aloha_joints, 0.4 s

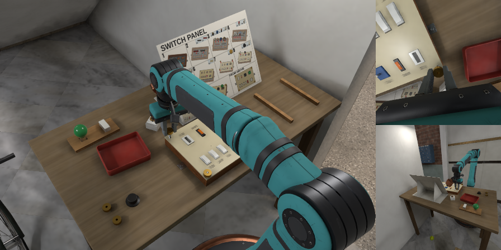R joints 21 -14 117 0 77 3, 479 -155 919, 0 1 -100, 40 92 0, 24. Base. Camera -13 387 1710, 42 -55 -72, -78 -62 2
[0.358, -0.243, 2.050, 0.006, 1.336, 0.052, 0.21, 0.000, 0.000, 0.000]

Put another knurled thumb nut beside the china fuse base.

[0.358, -0.240, 2.058, 0.003, 1.322, 0.053, 0.13, 0.000, 0.000, 0.000]
